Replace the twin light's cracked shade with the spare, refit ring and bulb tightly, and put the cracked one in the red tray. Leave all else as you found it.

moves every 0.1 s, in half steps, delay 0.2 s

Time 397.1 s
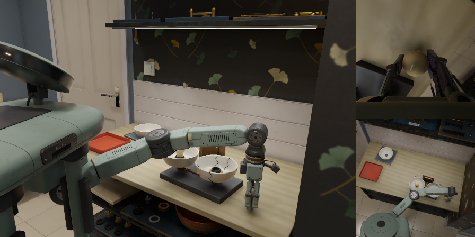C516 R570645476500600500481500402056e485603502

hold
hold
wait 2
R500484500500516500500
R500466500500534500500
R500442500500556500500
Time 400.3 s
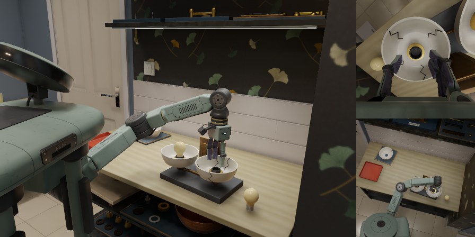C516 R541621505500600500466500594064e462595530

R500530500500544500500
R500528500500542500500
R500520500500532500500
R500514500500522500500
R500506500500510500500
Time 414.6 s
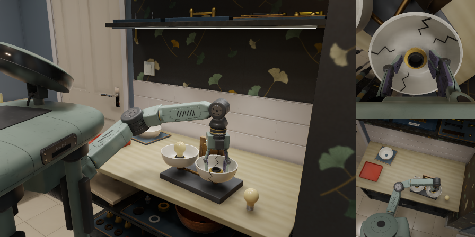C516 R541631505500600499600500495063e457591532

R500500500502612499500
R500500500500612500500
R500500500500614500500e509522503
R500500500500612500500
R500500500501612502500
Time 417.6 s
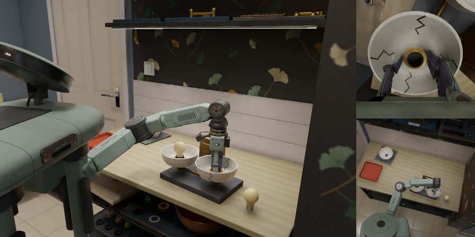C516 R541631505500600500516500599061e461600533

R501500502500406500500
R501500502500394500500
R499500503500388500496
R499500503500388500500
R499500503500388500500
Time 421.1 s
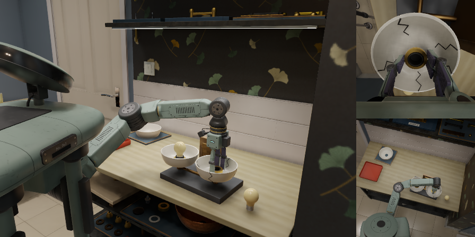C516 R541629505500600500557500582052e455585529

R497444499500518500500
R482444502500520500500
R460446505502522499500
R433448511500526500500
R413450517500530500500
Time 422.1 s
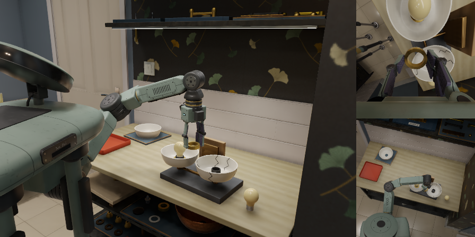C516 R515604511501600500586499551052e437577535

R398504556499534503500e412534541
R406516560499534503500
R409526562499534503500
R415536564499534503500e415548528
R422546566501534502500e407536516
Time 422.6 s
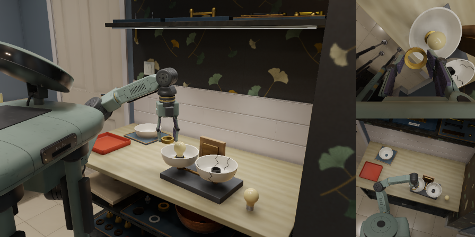C516 R489605525501600500598499522052e414584546

R429556566500534500500e399518500
R435566565500532500500e401514491
R443576562500532500500e411518489
R452584558500534500500e429530494
R463592549501534502500e442530495
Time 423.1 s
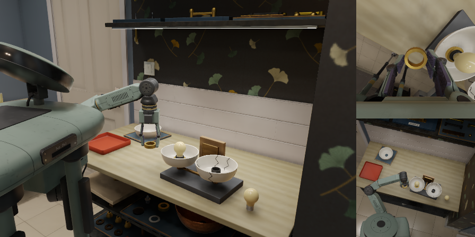C516 R470619542500600500600500492052e389592549

R472596540501534502500e455540501
R481594529500532500500e466542503
R489588517500528500500e473524499
R496566508502520499500e482508495
R497544502502512499500
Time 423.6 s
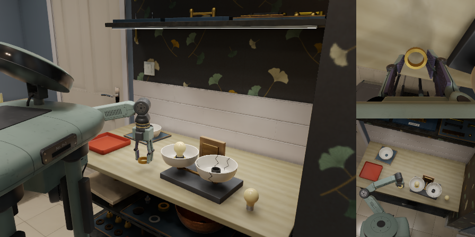C516 R463643552500600499593500463052e375601548

R500520500500506500500
R500506500
R500500500500500500500
hold
hold
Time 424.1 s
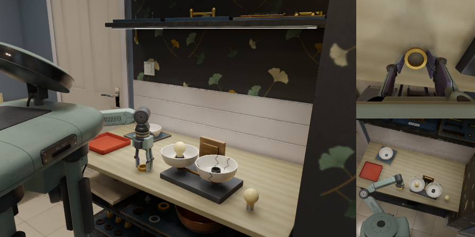C516 R462651553500600500590500456052e373603548

R500502500
R501506497
R499508498
R499508498
R500500500
hold
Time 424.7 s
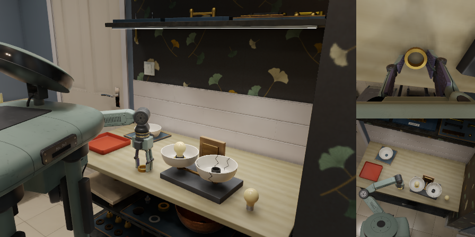C516 R462652552500600500590500456052e373604548

hold
hold
hold
hold
R500500500500500500517
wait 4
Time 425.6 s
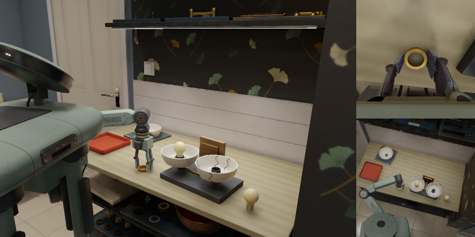C516 R462652552500600500590500456058e373604548

hold
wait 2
R500480500
R498458494501504497500
R499440469502512492500
R500434442502518489500
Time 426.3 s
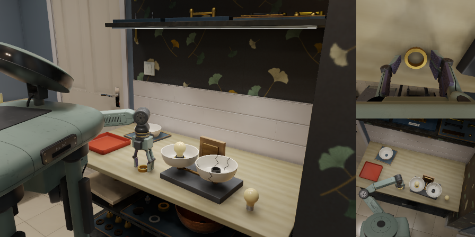C516 R462651553500600500590500456070e373603548

R506436419503526483500
R512446406504530481500
R521452397507534478500
R528456397509536477500e512502507
R538458398511538476500
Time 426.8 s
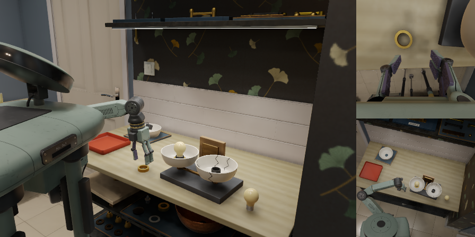C516 R463635537512599502580491441070e369599545

R547462401511538476500
R558464404514540474500
R566464408516540473500
R575466414518540473500
R582470421521540474500
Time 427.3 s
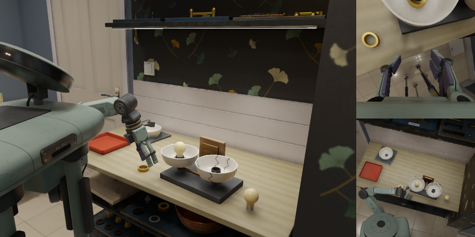C516 R473625512534594506554486417070e376596547

R592472429523538473500e600486513
R596474439524534475500e611498515
R603478449524532475500e620510511
R608480457527532475500e616512505
R613484468525528476500e614522501
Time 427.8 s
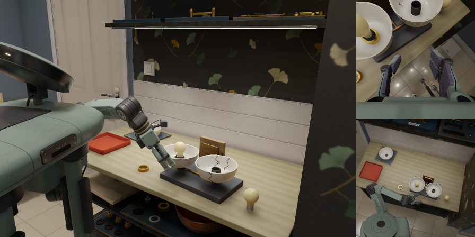C516 R492618494554584508524494403070e399590549

R614488477524524479500e605524495
R610494485522520483500e584514490
R597498494519516485500e557506488
R572504500514512488500
R547508502509508492500
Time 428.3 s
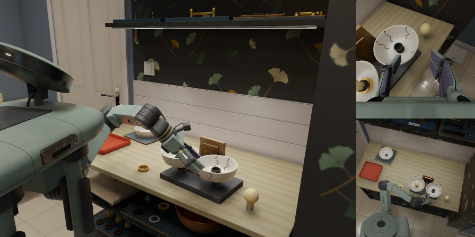C516 R522613485571569510499515401070e426594548

R524508503
hold
hold
hold
R508516502500500500460
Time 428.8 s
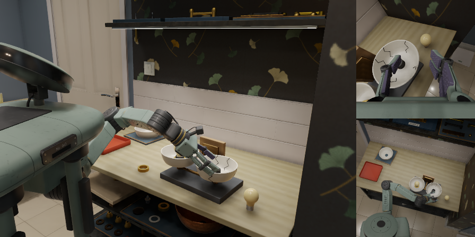C516 R533614485576564510494522403070e431595547

R517532503500500500460
R527548504499500498460
R528556503
R524548503
R516532502
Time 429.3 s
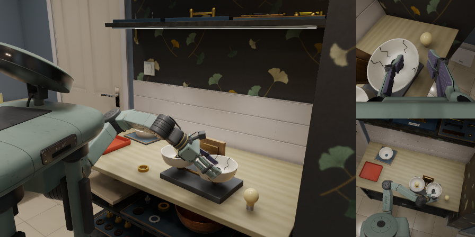C516 R537620485576564510494522403054e433597548

R508516502
hold
hold
hold
R500500500500500500472
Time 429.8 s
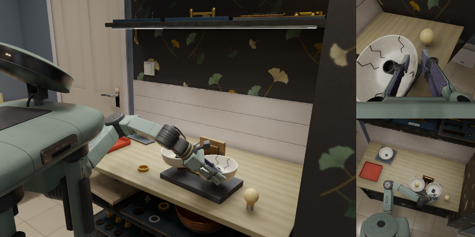C516 R540628486576564510494522403028e435601548

hold
hold
hold
hold
hold
hold
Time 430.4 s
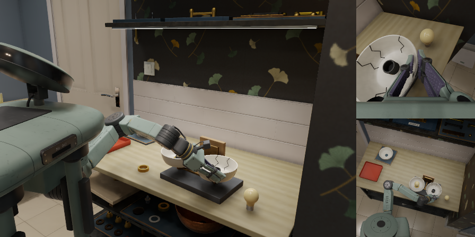C516 R540628486576564510494522403006e435601548

hold
R500500500500500500500
hold
hold
R500484500
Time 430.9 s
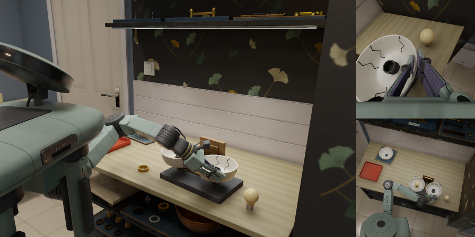C516 R540628486576564510494523403006e435600548

R500466500
R500450500
R497442502
R489428512503494501500e494474492
R476418525503488501500e499492498
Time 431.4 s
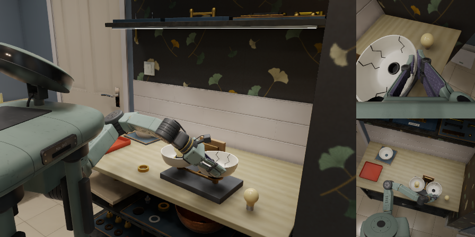C516 R540621486576564509494522403006e435598547

R457420543502486499500e480498506
R442434560502484499500e451492513
R429450574502480499500e432490516
R424462577502478499500
R420472582503476501500
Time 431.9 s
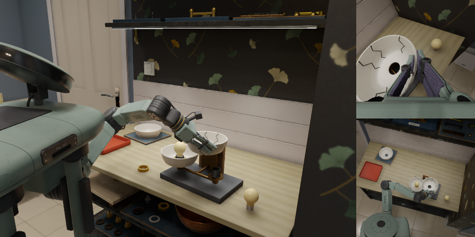C516 R530602496575564518505522403006e430595548

R419480585503476501500
R422488585503476501500
R420494586501474502500e420518510
R419500587501474502500e412512501
R420502589501472502500e404508496
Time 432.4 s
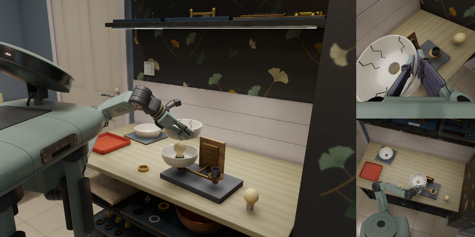C516 R510596517570564533525522406006e409596552

R420506589503472501500e410514495
R423510587501472502500
R423514587501472502500
R423514587500472500500
R425516586503472501500
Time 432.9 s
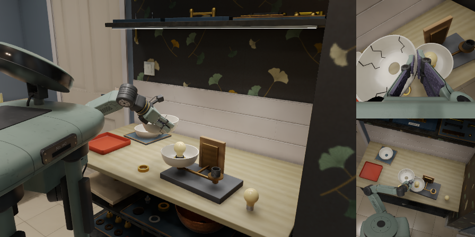C516 R490598540559564549547522414006e387600551

R424520589501472502500e438534486
R425522586501472502500
R425524586501472502500
R424526584503472501500
R424528584503474501500
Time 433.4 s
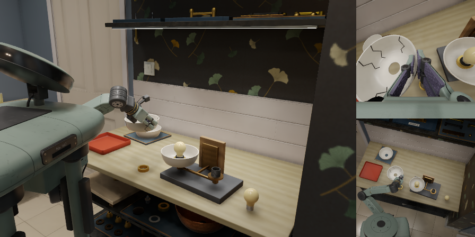C516 R470603562546564562566522428006e369609548

R424532584500474500500
R425532583500474500500
R425534583501476502500e465534480
R428536579501478502500
R428538579501478502500
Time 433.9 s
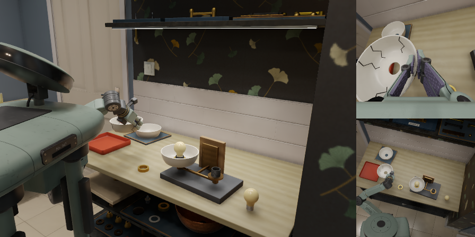C516 R452611582532564570580522444006e355618542

R427540577501478502500
R427544577501478502500
R428546576501480502500
R429550574501482502500
R432552571501482502500
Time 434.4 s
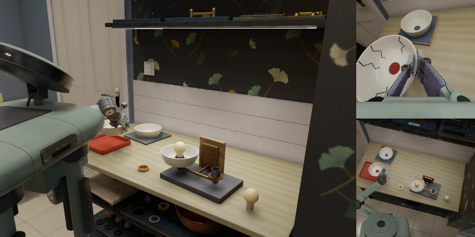C516 R431622605516564575590522462006e347627537

R438554563502484499500
R447554554500486500500
R464544536501492502500
R484532520501496502500
R496516508
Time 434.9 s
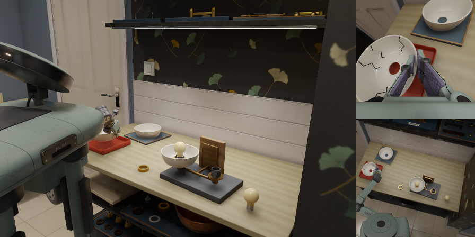C516 R415636622506564576594522474006e343636532

hold
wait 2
R500498500
R500500500501498504500
R499504503
R501508502501500504500
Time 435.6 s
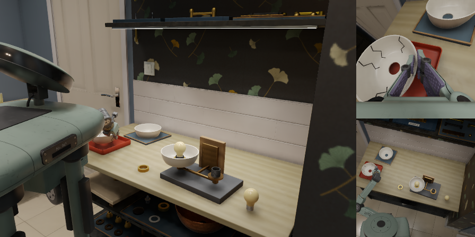C516 R414640623505564577594522476006e342639531

R501510502
R500510500
R500510500
R499510498
R499510498
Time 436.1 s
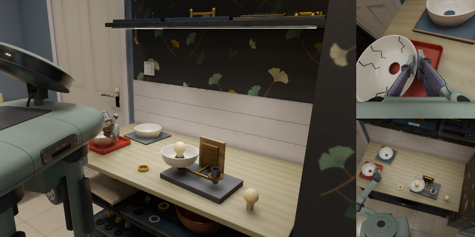C516 R414642624503564577594524476006e343639532

R500510500
R500512500
R500512500
R499510498
R501510497
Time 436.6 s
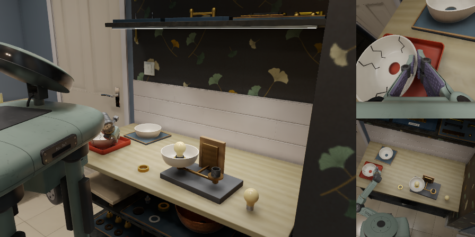C516 R414645624503564577594524476006e342641531

R502510499
R500498500
hold
hold
R500500500501500502500
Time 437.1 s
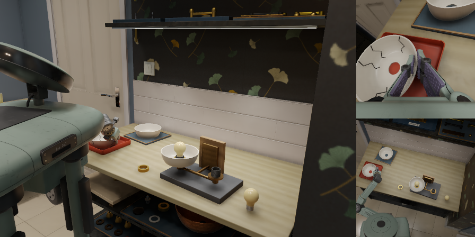C516 R414646624503564577594524476006e342642531

hold
hold
R502500499500500500518
hold
hold
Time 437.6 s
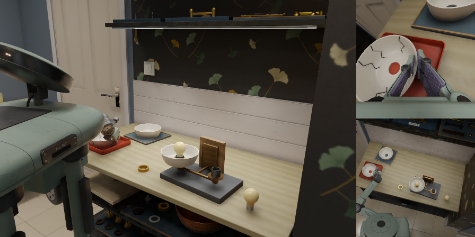C516 R414646624503564577594525476006e342642531

hold
hold
hold
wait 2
R499484491500500500506
R499464481
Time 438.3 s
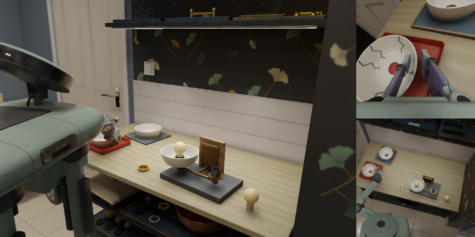C516 R414646624503564577594525476024e342642531

R498444472
R503436469
R521442484499502498500
R545452503500506500500
R573466526500510500500
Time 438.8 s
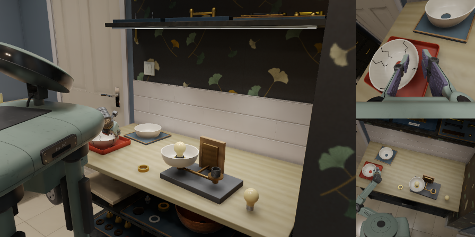C516 R414635618503563577594525476030e341636531

R587480541502512499500
R595488550501512497500
R599494555502514499500
R598498557503516498500
R592504556503516498500
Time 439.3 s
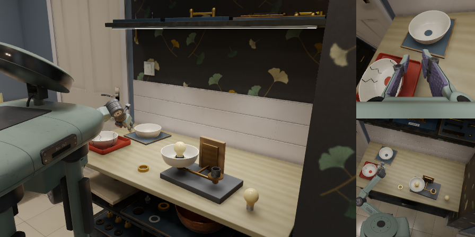C516 R432628625510564577592523469030e354629541

R592506556503516498500
R592510559503514498500
R583512556503512498500
R571514549502510499500
R550514536502508499500
